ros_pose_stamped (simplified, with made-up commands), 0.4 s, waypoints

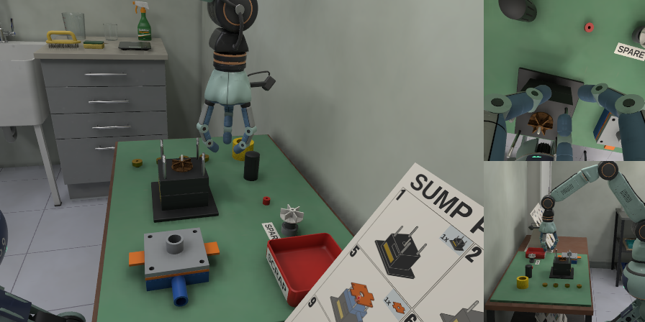R 486 18 152, 0 1 -100, -28 -96 -1, 35, tips 0 -25 147, 22 13 147, -22 13 147. Base. Camera 331 -611 435, 26 86 -45, 96 -26 6
pose: {position: {x: 0.4856, y: 0.0182, z: 0.1523}, orientation: {x: -0.990, y: 0.139, z: -0.002, w: 0.004}}
gripper: {position: 0.0353}
thumb: {thumb_x: 0.0000, thumb_y: -0.0255, thumb_z: 0.1469}
index: {index_x: 0.0223, index_y: 0.0131, index_z: 0.1469}
middle: {middle_x: -0.0220, middle_y: 0.0130, middle_z: 0.1469}
base: {forward: 0.0000, left: 0.0000, turn_left: 0.000}

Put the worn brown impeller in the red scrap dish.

pose: {position: {x: 0.3977, y: 0.0403, z: 0.1649}, orientation: {x: -0.966, y: 0.257, z: 0.001, w: 0.003}}
gripper: {position: 0.0351}
index: {index_x: 0.0221, index_y: 0.0131, index_z: 0.1469}
middle: {middle_x: -0.0218, middle_y: 0.0130, middle_z: 0.1469}
